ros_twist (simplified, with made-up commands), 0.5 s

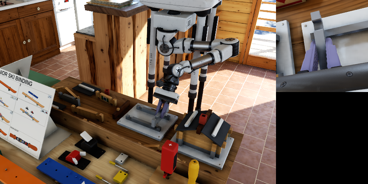R 703 165 60, 63 -4 -78, -6 -100 1, 15. Base. Camera 1568 524 750, -75 -41 -52, -48 88 0

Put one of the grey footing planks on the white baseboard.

twist: {linear: {x: -0.004, y: 0.002, z: -0.022}, angular: {x: 0.01, y: 0.01, z: 0.00}}
gripper: {position: 0.000}
cmd_vel: {linear: {x: 0.000, y: 0.000}, angular: {z: 0.000}}
